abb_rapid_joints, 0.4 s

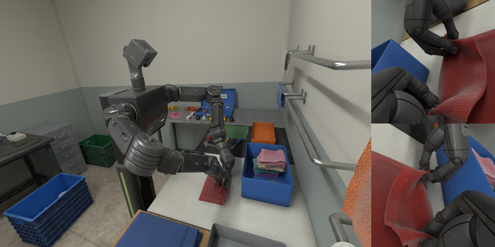R joints 87 38 -122 103 66 -22 19, 480 -75 857, -1 0 -100, 50 87 -1, 3, tips 14 28 106, 21 41 105, 4 45 106, -11 39 103, -23 40 92. L joints 86 33 -121 106 41 -31 55, 478 39 857, -1 0 -100, -67 74 0, 0, tips 12 -33 104, 18 -46 105, 3 -46 106, -11 -39 103, -23 -42 92. Torso joints 764. Base. Camera 618 -715 1447, -38 84 -38, 92 38 -9
T_ROB_R: MoveAbsJ [86.8,38.4,-121.6,103.0,65.6,-22.2,19.3], vmax, fine, tool0;
T_ROB_R: g_MoveTo 2.6;
T_ROB_R: Set_thumb [14.1,28.0,106.0];
T_ROB_R: Set_index [20.8,41.4,105.3];
T_ROB_R: Set_middle [4.2,45.0,106.0];
T_ROB_R: Set_ring [-10.7,38.5,102.6];
T_ROB_R: Set_little [-23.0,39.6,91.7];
T_ROB_L: MoveAbsJ [85.8,32.7,-120.8,105.6,41.4,-31.0,55.4], vmax, fine, tool0;
T_ROB_L: g_MoveTo 0.5;
T_ROB_L: Set_thumb [11.6,-33.2,103.7];
T_ROB_L: Set_index [17.7,-46.3,105.5];
T_ROB_L: Set_middle [2.9,-46.3,106.0];
T_ROB_L: Set_ring [-10.8,-39.3,102.7];
T_ROB_L: Set_little [-22.6,-41.6,91.7];
Set_torso [763.8];
Set_base [0.0,0.0,0.0];

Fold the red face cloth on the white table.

T_ROB_R: MoveAbsJ [82.7,41.2,-119.0,107.6,56.8,-24.7,25.4], vmax, fine, tool0;
T_ROB_R: g_MoveTo 0.0;
T_ROB_R: Set_thumb [15.1,54.0,95.9];
T_ROB_R: Set_index [16.1,30.3,100.1];
T_ROB_R: Set_middle [4.2,37.9,102.4];
T_ROB_R: Set_ring [-10.6,38.1,102.4];
T_ROB_R: Set_little [-23.0,39.5,91.7];
T_ROB_L: MoveAbsJ [82.7,34.6,-119.6,109.7,37.3,-33.9,58.0], vmax, fine, tool0;
T_ROB_L: g_MoveTo 0.0;
T_ROB_L: Set_thumb [14.4,-48.7,97.6];
T_ROB_L: Set_index [16.8,-35.6,101.2];
T_ROB_L: Set_middle [3.6,-39.6,102.8];
T_ROB_L: Set_ring [-10.7,-39.9,102.5];
T_ROB_L: Set_little [-22.6,-41.5,91.7];
Set_base [-0.1,0.0,0.0];
